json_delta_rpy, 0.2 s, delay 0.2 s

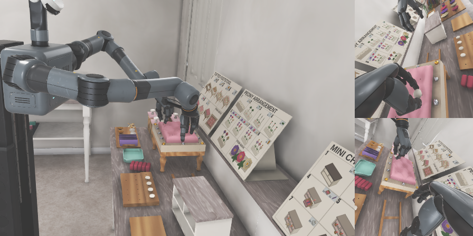R 652 12 276, -1 0 -100, 23 97 0, 76, tips 17 1 124, 28 93 125, 6 93 125, -13 40 66. L 528 305 228, 5 7 -100, -82 57 0, 8, tips 17 -29 123, 25 -62 125, 6 -44 65, -13 -43 58. Base. Camera 677 -1238 759, -5 95 -32, 99 8 8

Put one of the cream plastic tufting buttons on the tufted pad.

{"left": {"position": {"x": 5.2, "y": 24.6, "z": -6.0}, "rotation": {"roll": 0.1, "pitch": 0.0, "yaw": 0.8}, "grip": 0.00, "thumb": {"thumb_x": 0.6, "thumb_y": -1.3, "thumb_z": -0.2}, "index": {"index_x": 0.0, "index_y": 1.1, "index_z": 0.0}, "middle": {"middle_x": 0.0, "middle_y": 0.9, "middle_z": -1.3}}}
